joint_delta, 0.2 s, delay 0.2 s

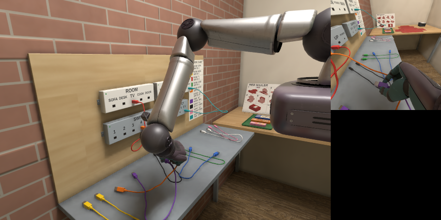R joints 0 84 40 98 79 -90 43, 483 75 936, 58 -20 -79, -33 -94 0, 1, tips 17 36 124, 16 59 126, 6 45 63, -10 42 56, -22 41 51. Torso joints 907. Base. Camera 80 568 1278, 61 -76 -24, -79 -62 -4

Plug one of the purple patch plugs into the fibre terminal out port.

R596373510726480497557499t504533484i506468483m500500500r500501500l500500500 B500500500
